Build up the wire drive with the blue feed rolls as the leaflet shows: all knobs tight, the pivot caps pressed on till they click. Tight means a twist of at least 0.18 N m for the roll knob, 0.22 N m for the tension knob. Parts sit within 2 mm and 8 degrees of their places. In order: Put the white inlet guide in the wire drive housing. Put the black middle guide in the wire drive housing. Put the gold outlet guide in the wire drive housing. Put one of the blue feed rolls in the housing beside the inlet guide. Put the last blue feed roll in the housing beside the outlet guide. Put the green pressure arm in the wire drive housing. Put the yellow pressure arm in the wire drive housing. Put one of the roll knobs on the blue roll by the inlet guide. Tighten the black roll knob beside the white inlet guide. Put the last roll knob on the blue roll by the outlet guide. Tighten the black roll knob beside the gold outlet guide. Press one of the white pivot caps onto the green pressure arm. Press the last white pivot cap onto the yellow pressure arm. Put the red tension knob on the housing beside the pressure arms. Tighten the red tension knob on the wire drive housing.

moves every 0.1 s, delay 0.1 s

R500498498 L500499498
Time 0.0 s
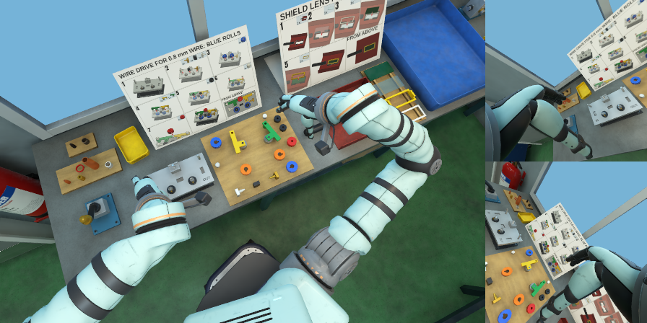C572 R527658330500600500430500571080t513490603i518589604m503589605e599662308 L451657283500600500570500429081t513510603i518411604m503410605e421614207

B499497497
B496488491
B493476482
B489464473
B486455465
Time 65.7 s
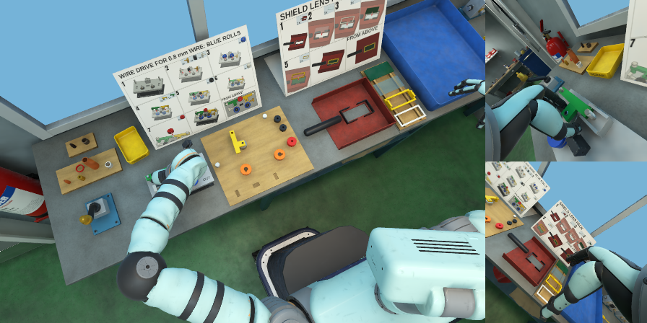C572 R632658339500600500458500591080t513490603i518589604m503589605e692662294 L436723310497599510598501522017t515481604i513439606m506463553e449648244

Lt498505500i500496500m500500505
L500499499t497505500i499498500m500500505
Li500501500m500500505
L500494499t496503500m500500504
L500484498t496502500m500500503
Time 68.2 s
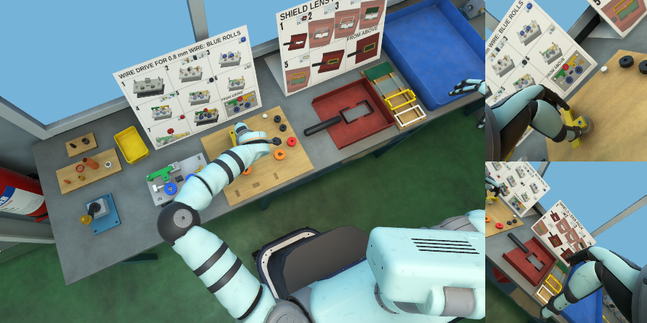C572 R632658339500600500458500591080t513490603i518589604m503589605e692662294 L496728347500600500544499410022t513485604i513437606m506463562e462659269

hold
hold
L500498499
hold
hold
L499498499
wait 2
L499507497
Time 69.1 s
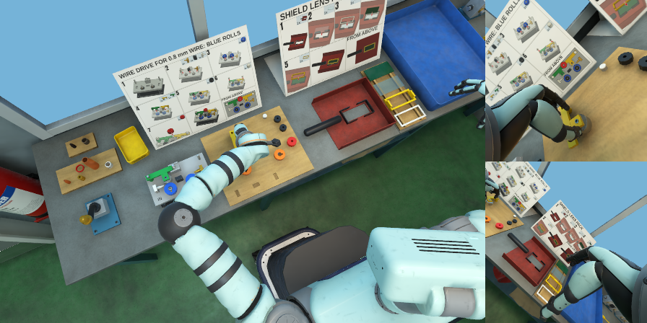C572 R632658339500600500458500591080t513490603i518589604m503589605e692662294 L496730347501600500544500410022t513485604i513437606m506463562e462661269

L499516496500500501500
L499518497
L500515498
L500509499
hold
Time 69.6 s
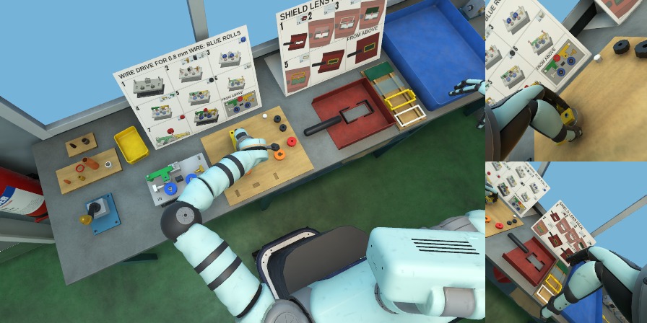C572 R632658339500600500458500591080t513490603i518589604m503589605e692662294 L496738346500600500544500410022t513485604i513437606m506463562e462665270

hold
Lt500497500i500504500
Lt500495500i500506500
Li500506500
Lt500496500i500507500
Lt500495499i500507498
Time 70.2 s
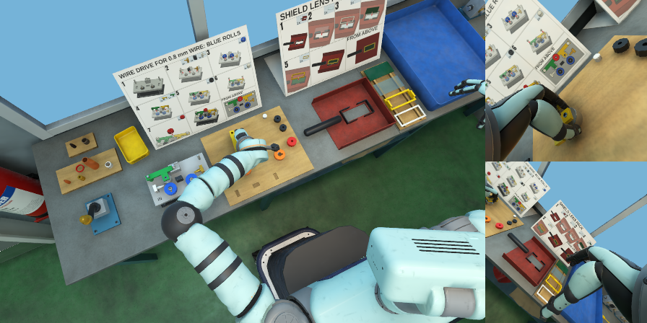C572 R632658339500600500458500591080t513490603i518589604m503589605e692662294 L496738346500600500544500410017t513482605i513441606m506463562e463666271

Lt501482495i502519493m500500498
Lt503470489i505530487m500500497
Lt504466486i506532485
Lt504466486i506532485m500500497
hold
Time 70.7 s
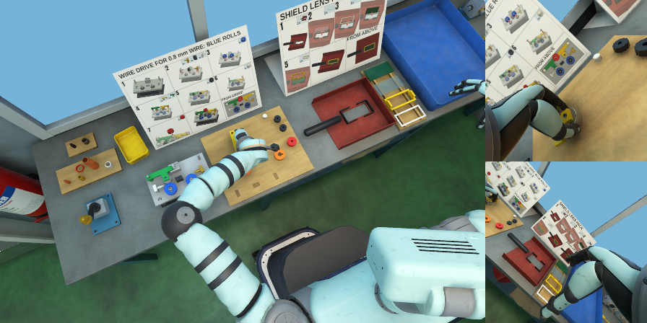C572 R632658339500600500458500591080t513490603i518589604m503589605e692662294 L496738346500600500544500410014t513480604i512444605m506463560e463666271

Lm500500497
Li506532484
hold
Lm500500498
hold
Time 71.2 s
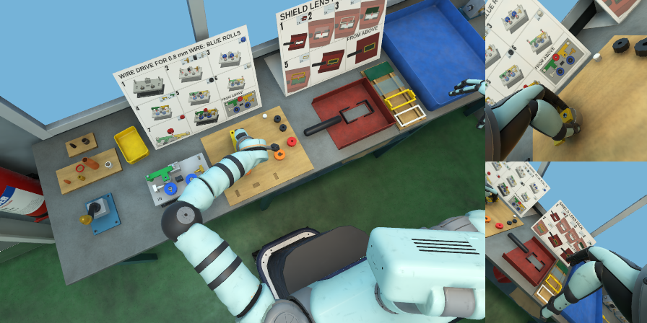C572 R632658339500600500458500591080t513490603i518589604m503589605e692662294 L496738346500600500544500410014t513480604i512443605m506463556e463666271

L499496498
L499485498m500499498
L500473498
L500462498
L498454498500502500500
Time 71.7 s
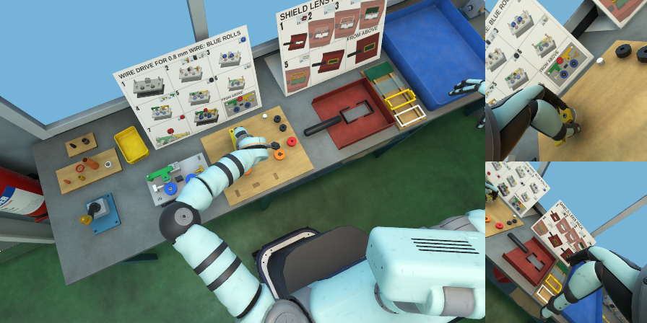C572 R632658339500600500458500591080t513490603i518589604m503589605e692662294 L496732346500600500544500410014t513480604i512443605m506462553e462663270

L492452494500507500500e492475483
L485455490501513500500e485479474
L476465484501521500500
L469476479501528501500
L466487477502531502500
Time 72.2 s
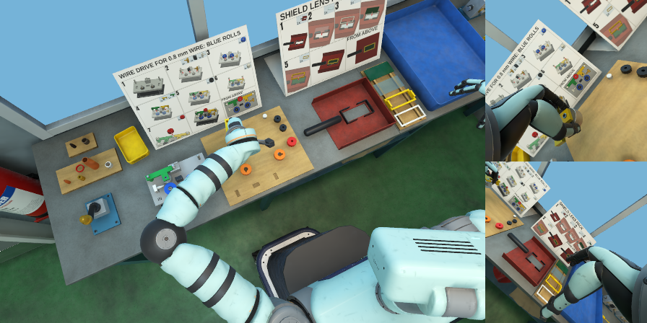C572 R632658339500600500458500591080t513490603i518589604m503589605e692662294 L490710342499600501526501403014t513480604i512444605m506462553e455652257

L465494478502532502500
L466498478501532501500
L466499478501531501500
L466499478501531502500
L466499478501531503500
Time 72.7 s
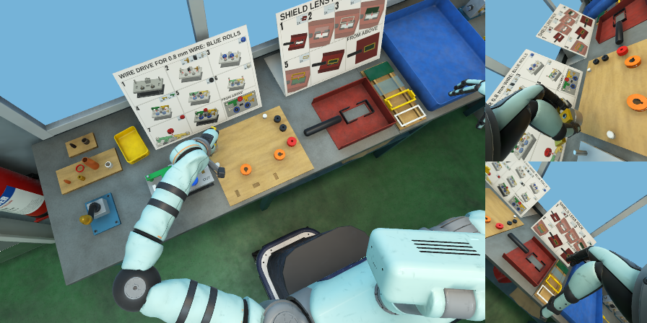C572 R632658339500600500458500591080t513490603i518589604m503589605e692662294 L472707331498600505467504406014t513480604i512444605m506462553e444658237

L466500478501532503500
L467502479501531502500t502467485
L474509482501524502500
L482515487500517502500
L490511493500509501500
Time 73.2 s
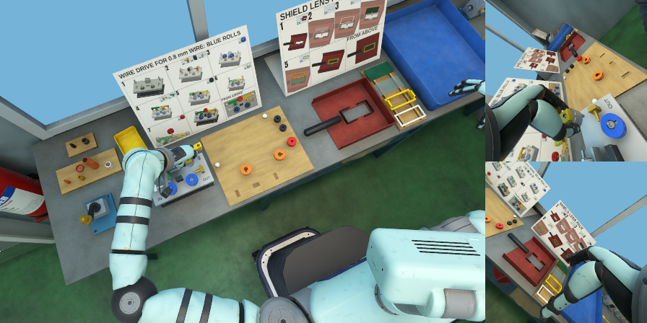C572 R631658339500600500458500591080t513490603i518589604m503589605e692662294 L455709320497600509423503437014t512479604i512443605m506462553e442665231

hold
hold
hold
hold
hold
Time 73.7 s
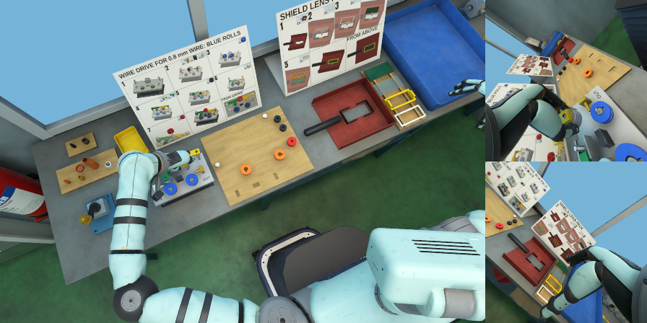C572 R632658339500600500458500591080t513490603i518589604m503589605e692662294 L452712319496600509418502443014t510479604i512443605m506462553e441667231

L501499499t506467486
hold
hold
hold
L501499498498497500500
L501500498497494500500
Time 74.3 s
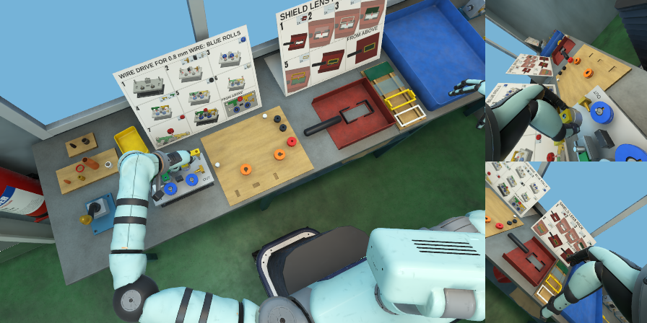C572 R631658339500600500458500591080t513490603i518589604m503589605e692662294 L452712319496600509418502443014t512480604i512443605m506462553e441667231

L501502498498495500500
L500504498
L500506499
L500506499
hold
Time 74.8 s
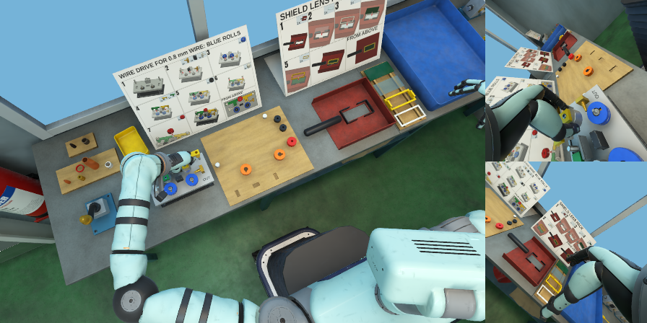C572 R631658339500600500458500591080t513490603i518589604m503589605e692662294 L453715318496600506421501438014t512480604i512443605m506462553e441668231

hold
hold
L500504499500501499500
L500510499499501499500
L500512499
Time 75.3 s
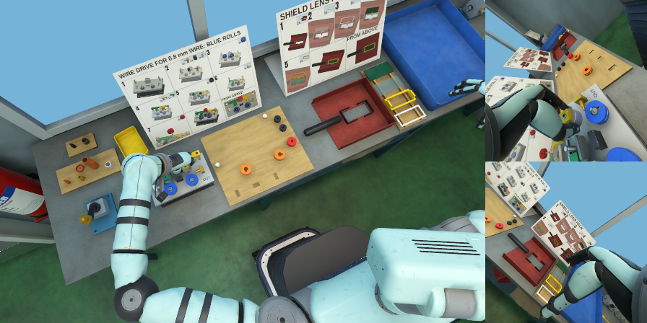C572 R632658339500600500458500591080t513490603i518589604m503589605e692662294 L453717318497600506421501439014t512480604i512443605m506462553e441669231

L500510499499500499500e501502503
L501505499
hold
hold
hold
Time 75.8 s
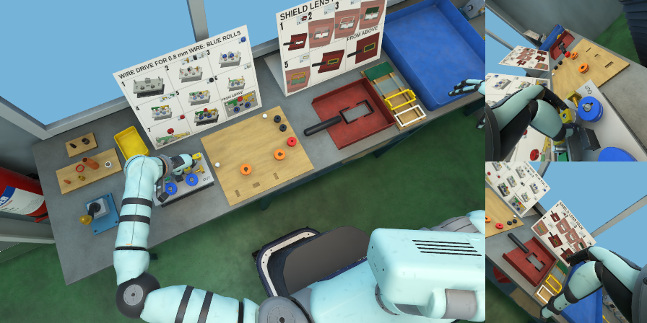C572 R631658339500600500458500591080t513490603i518589604m503589605e692662294 L453722318498600504421501439014t512480604i512443605m506462553e441670233

L500500500500501500500
L500502500500502500500
L500502499
L500502499
hold
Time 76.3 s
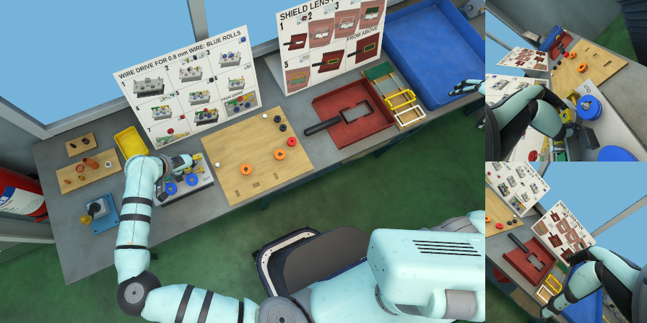C572 R631658339500600500458500591080t513490603i518589604m503589605e692662294 L453723319498600504420501440014t512480604i512443605m506462553e442671233

hold
L500499499t503474491i504525490
Lt501491498i501509498
Lt500501500i499500500
Lt499501500i494498500
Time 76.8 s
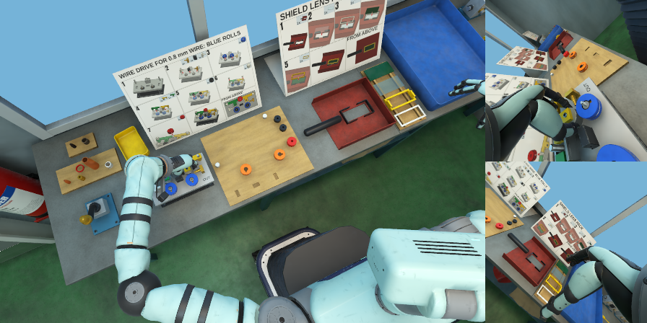C572 R631658339500600500458500591080t513490603i518589604m503589605e692662294 L452723319498600504420501440014t513480604i519444606m506462553e442671233

Lt500502500i498499500
Li499498500
Lt501504500i499496500m500500501
Li499496499m500501505
Lt501502500i499498499m500502506
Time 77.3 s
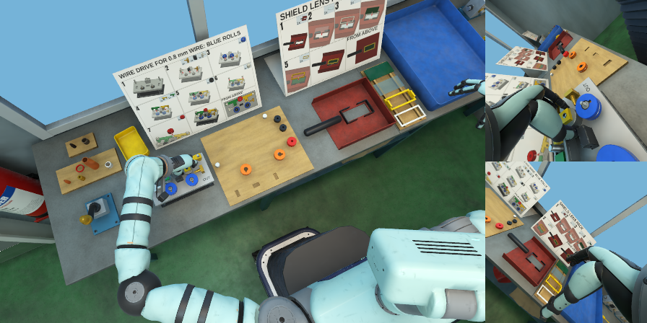C572 R631658339500600500458500591080t513490603i518589604m503589605e692662294 L452724319498600504420501440020t512483604i513439606m506462553e442671234

Lt501500500m500501506
L500497499t500499500m499500505
L500486499t500499500
L501474499
L506465502500498500500m500500501
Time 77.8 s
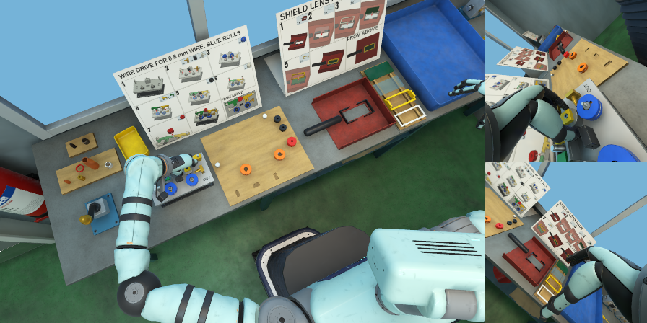C572 R631658339500600500458500591080t513490603i518589604m503589605e692662294 L452721319498600504420501440021t512485604i512437605m505464561e442670233

L513462508500496500500
L528473519500490500500
L542487529500485499500t500498500i500502500e507489521
L549495533500483498500t501496500i501504500
L550498534500483499500t501485497i502514497m500500498
